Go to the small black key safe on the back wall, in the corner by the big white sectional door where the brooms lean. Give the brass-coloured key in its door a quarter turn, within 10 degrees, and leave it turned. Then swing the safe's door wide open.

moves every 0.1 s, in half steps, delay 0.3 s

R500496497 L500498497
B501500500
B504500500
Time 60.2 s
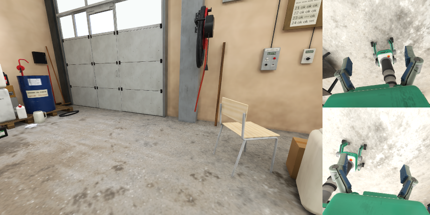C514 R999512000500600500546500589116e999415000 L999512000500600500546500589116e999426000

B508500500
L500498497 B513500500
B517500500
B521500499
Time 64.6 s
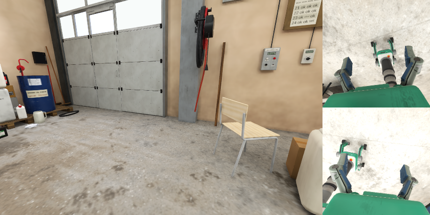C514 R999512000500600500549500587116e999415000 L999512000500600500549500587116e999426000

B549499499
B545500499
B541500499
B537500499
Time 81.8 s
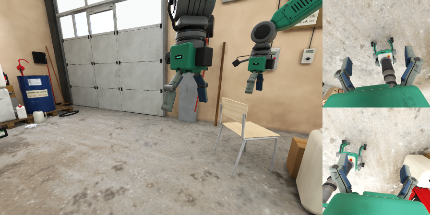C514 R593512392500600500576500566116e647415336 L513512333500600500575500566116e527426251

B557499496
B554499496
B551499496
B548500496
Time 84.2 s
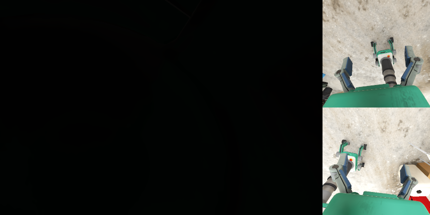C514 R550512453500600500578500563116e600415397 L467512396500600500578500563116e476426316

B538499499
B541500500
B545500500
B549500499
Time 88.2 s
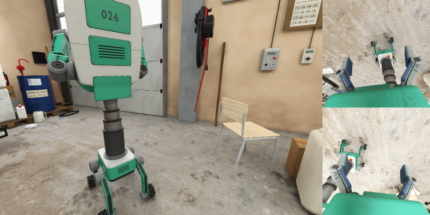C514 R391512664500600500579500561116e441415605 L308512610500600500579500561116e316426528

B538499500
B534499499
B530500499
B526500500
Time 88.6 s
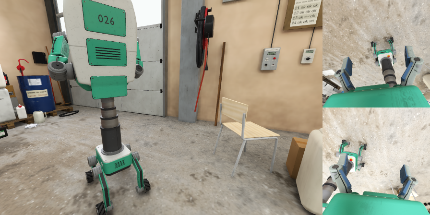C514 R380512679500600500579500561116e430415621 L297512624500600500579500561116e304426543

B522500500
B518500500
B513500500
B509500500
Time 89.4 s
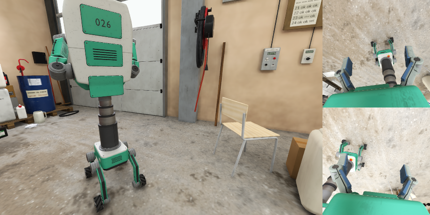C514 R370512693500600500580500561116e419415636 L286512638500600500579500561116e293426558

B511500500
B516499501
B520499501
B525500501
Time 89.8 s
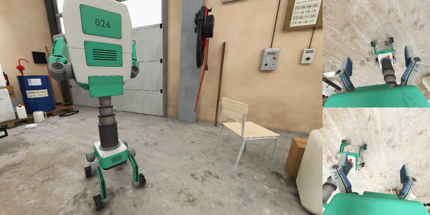C514 R369512694500600500580500561116e417415637 L285512640500600500579500561116e292426560

B529500501
B533500501
B536500502
B540500502
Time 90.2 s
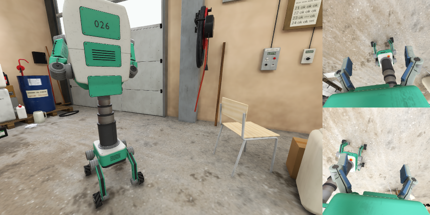C514 R364512702500600500579500561116e412415644 L280512647500600500579500561116e287426566

B544499502
B548499502
B551499502
B554500502
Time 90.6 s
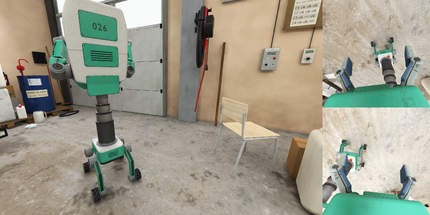C514 R353512714500600500579500561116e403415656 L270512659500600500579500561116e278426578

B557500503
B560500503
B563499503
B565499502
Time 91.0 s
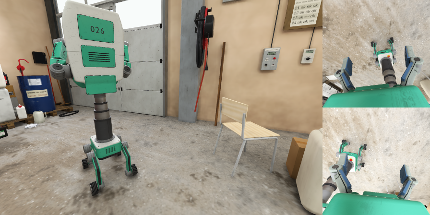C514 R341512729500600500579500562116e390415673 L258512673500600500579500562116e265426594

B567499503
B570499503
B572499503
B574500503
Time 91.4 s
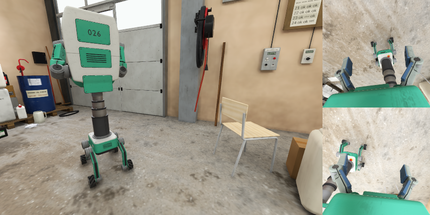C514 R322512752500600500578500562116e373415693 L239512696500600500578500562116e249426613

B575500503
B577499503
B578499504
B579499504
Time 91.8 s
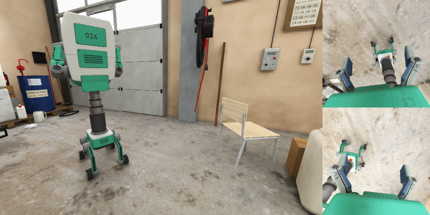C514 R302512775500600500578500563116e354415717 L220512718500600500578500563116e231426636

B579500503
B579500503
B580500504
B580499504
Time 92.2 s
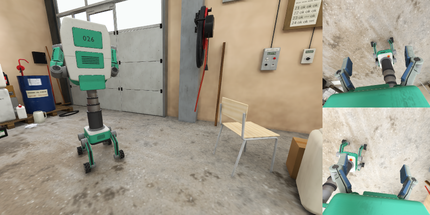C514 R280512800500600500577500564116e333415742 L198512743500600500577500564116e211426660

B580499503
B580499503
B578499503
B577499504
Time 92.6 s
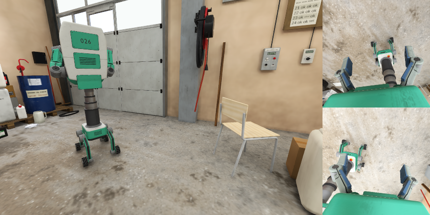C514 R257512826500600500576500565116e311415768 L176512767500600500576500565116e190426685

B576500504
B576500503
B574499503
B572499503
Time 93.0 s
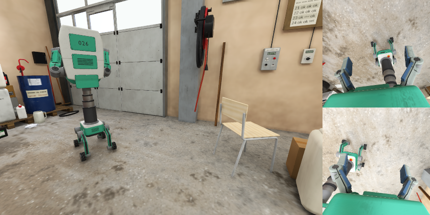C514 R235512851500600500576500565116e289415794 L155512791500600500576500565116e169426709

B570499503
B568500503
B565500503
B563500503
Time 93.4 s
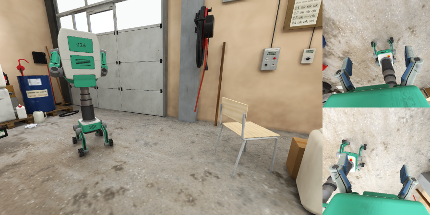C514 R214512874500600500575500566116e268415817 L134512814500600500575500566116e148426732

B560499503
B557499502
B554499502
B551499502
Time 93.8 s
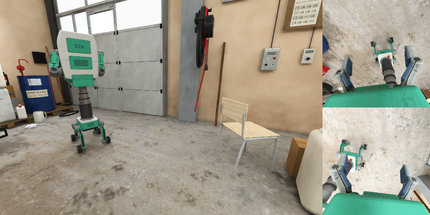C514 R195512894500600500575500567116e249415838 L115512833500600500574500567116e130426752

B547500502
B544500502
B541500502
B536499502
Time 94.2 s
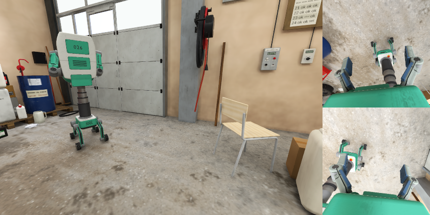C514 R179512910500600500574500567116e234415856 L100512849500600500574500567116e115426768

B532500501
B529500501
B525500501
B521499501
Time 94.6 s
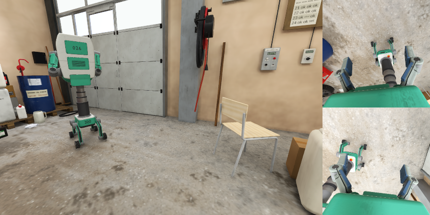C514 R167512922500600500574500568116e222415869 L089512861500600500574500568116e104426780

B516500501
B512500501
B508500500
hold
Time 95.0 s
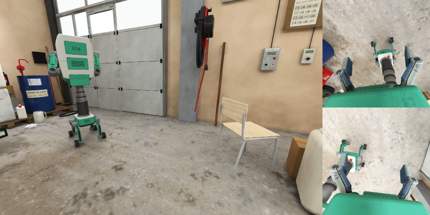C514 R161512930500600500574500568116e214415877 L082512868500600500574500568116e097426788

hold
hold
hold
hold
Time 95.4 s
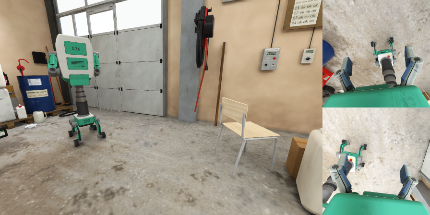C514 R159512932500600500574500568116e212415880 L080512870500600500573500568116e094426791

hold
B501499500
B504497502
B507493503
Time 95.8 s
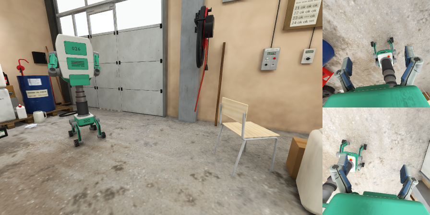C514 R159512931500600500574500568116e212415880 L080512870500600500573500568116e094426791

B511490504
B514487506
B517485507
B520482508
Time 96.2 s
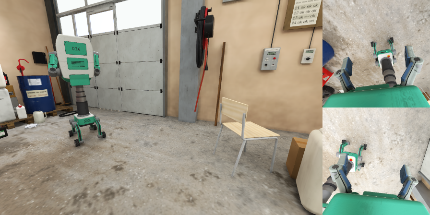C514 R158512934500600500573500568116e211415882 L079512871500600500573500568116e094426792

B524479510
B527476511
B529473512
B532471513
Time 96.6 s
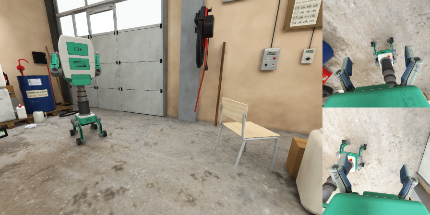C514 R155512942500600500572500569116e209415891 L078512878500600500572500570116e094427800

B535468515
B538466516
B541464517
B543462517
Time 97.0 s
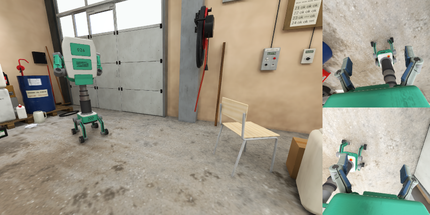C514 R148512959500600500569500572116e205415908 L074512892500600500569500572116e093426813

B545460518
B548458520
B550456521
B551454521
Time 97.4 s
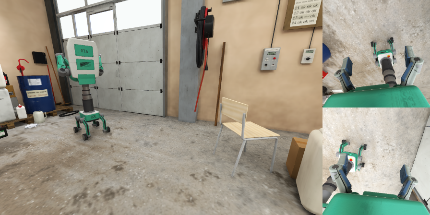C514 R138512980500600500566500576116e198415932 L067512910500600500565500576116e090426831

B553453521
B555452522
B556451523
B557450524
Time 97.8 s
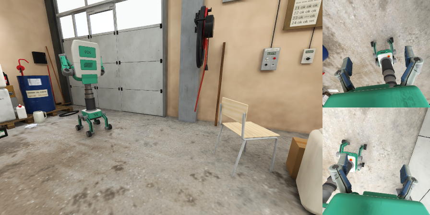C514 R126512999500600500561500579116e188415960 L059512931500600500561500579116e087426853

B558449524
B558448524
B559447524
B559447524
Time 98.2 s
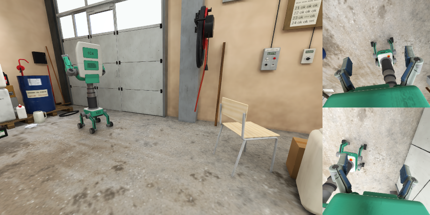C514 R109512999500600500555500583116e175415990 L048512953500600500555500583116e081426877

B560448524
B560448524
B560448525
B559448525
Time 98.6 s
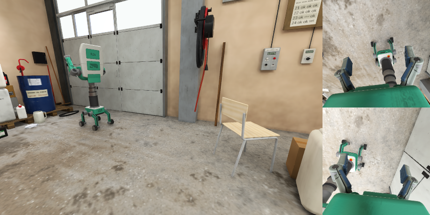C514 R091512999500600500549500587116e159415999 L035512977500600500549500587116e073426903

B558449524
B558449523
B556450523
B555451523
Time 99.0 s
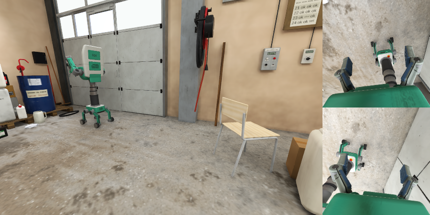C514 R070512999500600500543500590116e141415999 L020512998500600500543500590116e063426927

B554452522
B553454521
B551455521
B549457520
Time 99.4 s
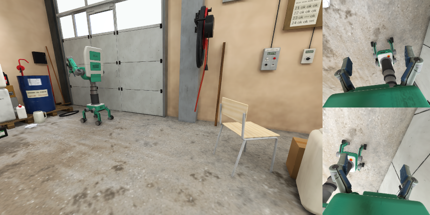C514 R049512999500600500537500593116e121415999 L005512999500600500537500593116e052426950

B547458519
B544461518
B542462518
B539465516
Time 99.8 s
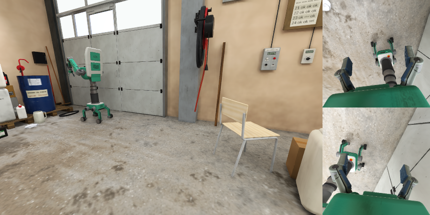C514 R028512999500600500532500595116e102415999 L000512999500600500531500595116e041426971

B537467515
B534470514
B531472513
B528474512
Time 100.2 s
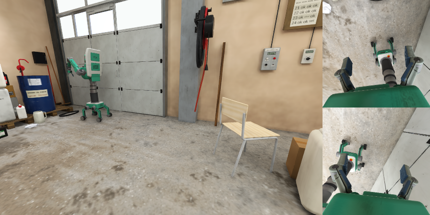C514 R010512999500600500527500596116e085415999 L000512999500600500527500596116e031426987

B526477511
B523480509
B519483508
B515485507
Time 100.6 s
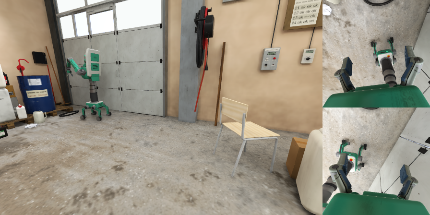C514 R000512999500600500523500597116e071415999 L000512999500600500523500597116e022426999

B512488505
B509492503
B506495502
B503498502
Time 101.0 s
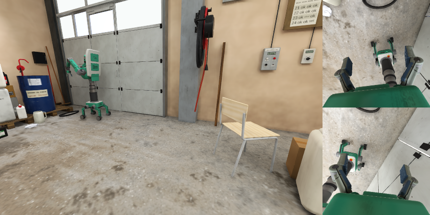C514 R000512999500600500521500598116e062415999 L000512999500600500521500598116e017426999

B503499504
B506498510
B510497518
B514495526
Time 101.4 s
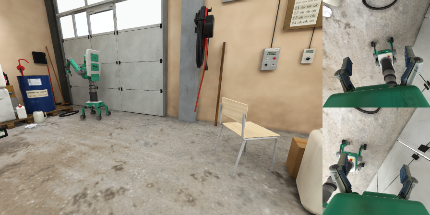C514 R000512999500600500520500598116e059415999 L000512999500600500520500598116e015426999

B519494533
B524493541
B528493548
B532492555
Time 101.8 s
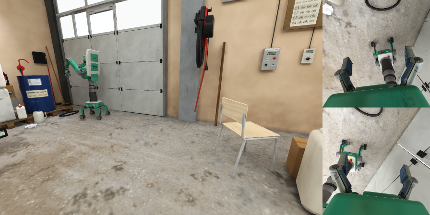C514 R000512999500600500515500599116e051415999 L000512999500600500515500599116e014426999

B536491561
B539490567
B541489572
B544489576
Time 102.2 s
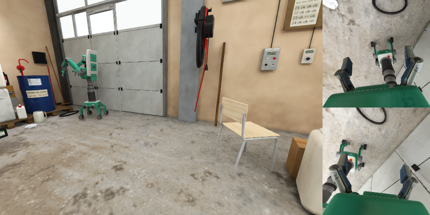C514 R000512999500600500500500600116e028415999 L000512999500600500500500600116e009426999

B547489580
B548489583
B549488586
B550488587
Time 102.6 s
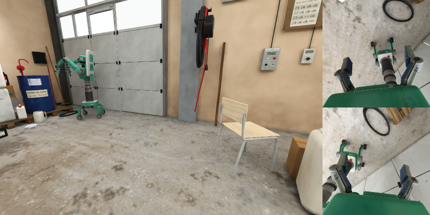C514 R000512999500600500479500598116e000415999 L000512999500600500479500598116e005426992

B551488588
B551488588
B551488587
B550488586
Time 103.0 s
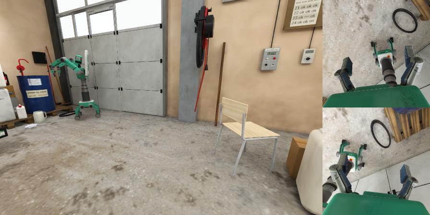C514 R000512999500600500456500590116e000415999 L000512988500600500456500590116e002426980

B548488584
B547488581
B545489577
B542490572
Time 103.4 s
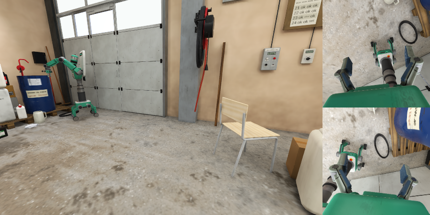C514 R000512999501600500435500576116e000415999 L000512956500600500435500576116e002426968

B539490568
B535491562
B532492556
B528492549
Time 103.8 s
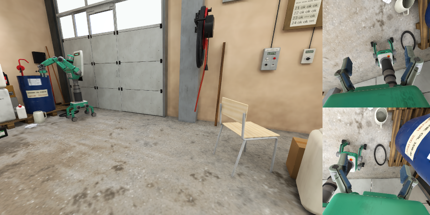C514 R000512994501600500420500560116e000415999 L000512928500600500420500560116e004426957

B524493542
B520494535
B516495527
B511496519
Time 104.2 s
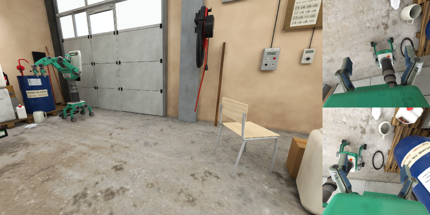C514 R000512963500600500412500547116e000415999 L000512909500600500412500547116e008426949

B506498511
hold
hold
hold
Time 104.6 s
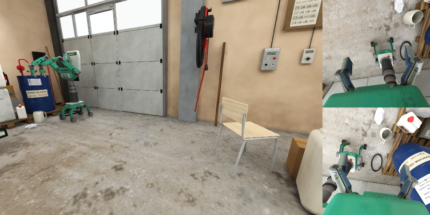C514 R000512948500600500408500540116e000415999 L000512901500600500408500540116e010426946

hold
hold
R513538518502508499500
R522580536503516497500
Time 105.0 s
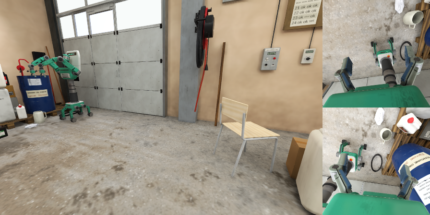C514 R000512948500600500408500540116e000415999 L000512901500600500408500540116e010426945

R527602545503520495500
R525598542502520496500
R526598544502518496500
R526598544505518496500
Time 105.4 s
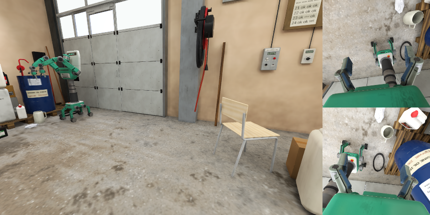C514 R000523953502600502411501546116e000416999 L000512901500600500408500540116e010426945

R526598544503520495500
R527600542502520496500
R526598544502520496500
R527598545505518496500
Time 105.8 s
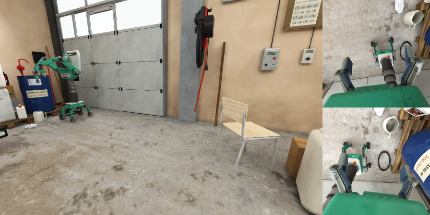C514 R000544961506600504419502558116e000421999 L000512901500600500408500540116e010426945

R526596546503518495500
R527596548502518496500
R527594551502520496500
R530592555503518497500
